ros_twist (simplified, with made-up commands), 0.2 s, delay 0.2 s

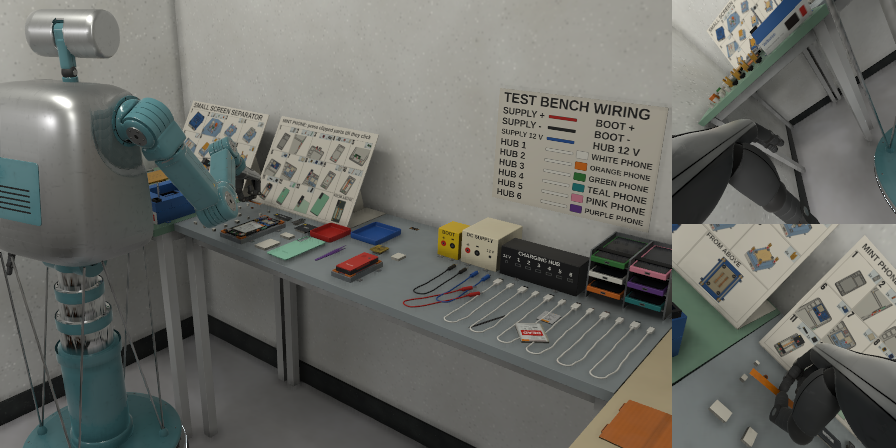R 560 -177 834, 0 -1 -100, 97 -25 0, 0, tips 18 37 106, 20 53 108, 6 45 65. L 80 306 720, 0 0 -100, -100 -1 0, 96, tips 15 12 123, 21 -106 124, 4 -106 125. Base. Camera -1157 -1361 1543, 83 42 -36, 45 -89 -1

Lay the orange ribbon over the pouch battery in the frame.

right_twist: {linear: {x: -0.119, y: -0.068, z: 0.008}, angular: {x: -0.01, y: 0.00, z: 1.18}}
right_gripper: {position: 0.000}
right_thumb: {thumb_x: 0.000, thumb_y: 0.000, thumb_z: 0.000}
right_index: {index_x: 0.000, index_y: 0.000, index_z: 0.000}
right_middle: {middle_x: 0.000, middle_y: 0.000, middle_z: 0.000}
left_twist: {linear: {x: 0.000, y: 0.000, z: 0.000}, angular: {x: 0.00, y: 0.00, z: 0.00}}
left_gripper: {position: 0.096}
left_thumb: {thumb_x: 0.000, thumb_y: 0.000, thumb_z: 0.000}
left_index: {index_x: 0.000, index_y: 0.000, index_z: 0.000}
left_middle: {middle_x: 0.000, middle_y: 0.000, middle_z: 0.000}
cmd_vel: {linear: {x: 0.000, y: 0.000}, angular: {z: 0.00}}
